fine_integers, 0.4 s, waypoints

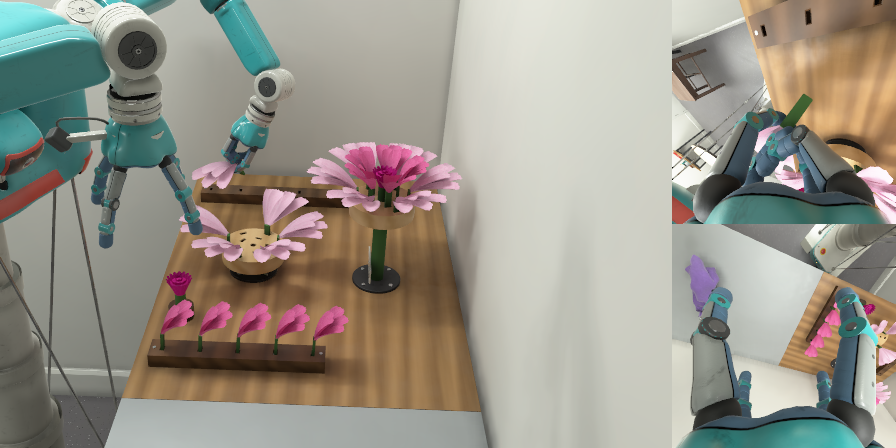R 512 -152 447, 0 0 -100, 0 100 0, 126, tips 0 -73 123, 72 0 123, 0 72 123, -72 0 123. L 212 516 131, -38 -22 -90, 45 80 -39, 0, tips 0 -23 79, 5 0 121, 0 6 96, -4 0 121. Base. Camera 1065 -817 946, -35 78 -52, 90 43 4
51176,-15228,44726,-9,-31394,-3,12610,0,-7267,12317,7243,0,12326,0,7245,12325,-7244,0,12325,21179,51579,13111,-7645,-26840,4676,0,0,-2311,7942,513,0,12093,0,630,9618,-447,0,12074,0,0,0

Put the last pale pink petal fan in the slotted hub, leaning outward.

51194,-15236,44720,-10,-31401,-2,12610,0,-7253,12323,7235,0,12329,0,7235,12329,-7235,0,12329,20948,51722,7495,-6813,-26395,4372,0,0,-2326,8509,-116,0,11759,0,1333,8425,189,0,11735,-14,1,3
